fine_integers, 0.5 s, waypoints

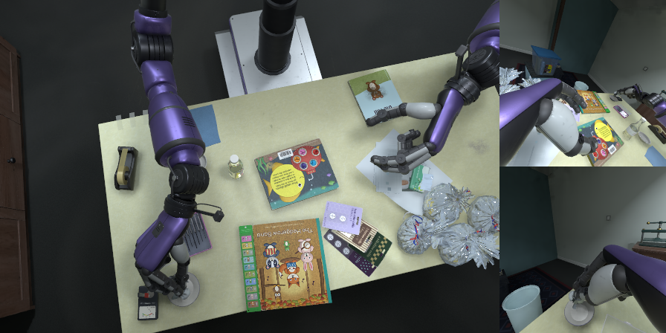R 1045 -587 125, 70 3 -71, 34 -89 30, 0, tips 26 68 218, 41 83 218, 12 89 220, -18 75 98, -39 73 89. L 759 94 223, -15 -83 -53, -99 17 0, 95, tips 27 -22 217, 41 -143 220, 11 -143 219, -17 -70 115, -37 -68 104. Camera 985 -352 1157, -24 6 -97, 22 98 0
104491,-58717,12507,26952,6569,11170,0,2610,6827,21843,4071,8312,21829,1190,8882,22011,-1753,7519,9754,-3875,7318,8892,75875,9368,22293,14455,-17197,7982,9470,2665,-2181,21731,4136,-14266,21964,1137,-14276,21938,-1716,-7016,11532,-3735,-6829,10402

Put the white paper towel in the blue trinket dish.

104492,-58915,12075,26826,6482,11155,4,2710,7926,21544,3971,8311,21828,1089,8382,21711,-1810,7497,9749,-3770,7370,8914,75844,9386,22299,14456,-17191,7982,9487,2672,-2162,21731,4134,-14283,21966,1135,-14282,21937,-1724,-7020,11479,-3705,-6759,10412
